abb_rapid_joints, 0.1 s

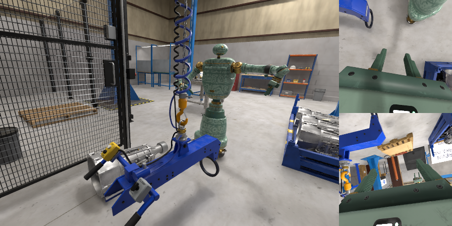R joints 34 33 -28 99 114 -85 147, 485 -107 874, 7 84 -54, -100 9 1, 100. L joints 49 88 -41 67 149 -122 -75, 361 618 959, -3 -34 -94, -100 10 0, 45. Torso joints 289. Base. Camera 1907 885 1160, -71 -64 -29, -68 74 3
T_ROB_R: MoveAbsJ [33.9,33.4,-27.6,99.0,113.5,-85.2,147.4], vmax, fine, tool0;
T_ROB_R: g_MoveTo 100.2;
T_ROB_L: MoveAbsJ [49.5,88.4,-40.9,66.6,148.9,-121.6,-74.9], vmax, fine, tool0;
T_ROB_L: g_MoveTo 45.2;
Set_torso [289.2];
Set_base [0.0,0.0,0.0];

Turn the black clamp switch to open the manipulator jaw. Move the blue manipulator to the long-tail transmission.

T_ROB_R: MoveAbsJ [34.0,33.3,-27.8,98.9,113.4,-85.3,147.5], vmax, fine, tool0;
T_ROB_L: MoveAbsJ [49.6,88.0,-40.8,66.1,148.7,-122.0,-74.9], vmax, fine, tool0;
Set_base [4.4,12.3,0.0];
